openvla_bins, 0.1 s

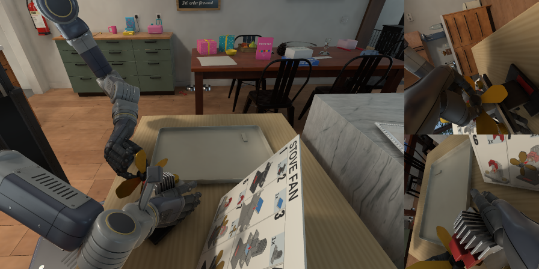R -101 128 525, -34 -26 90, 82 38 42, 30, tips 57 103 74, 27 143 97, 4 154 102, -18 145 97, -40 123 85. L -153 94 503, 70 70 -16, 62 -49 62, 10, tips 16 -28 124, 16 -62 125, 7 -45 63, -10 -43 56, -22 -42 51. Base. Camera 497, -1 -83 -56

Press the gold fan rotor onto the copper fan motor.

129 129 127 128 128 128 79 128 128 128 128 128 128 128 128 128 128 128 128 128 128 128 127 128 128 128 128 128 0 128 128 128 128 128 128 128 128 128 128 128 128 128 128 128 128 128 128
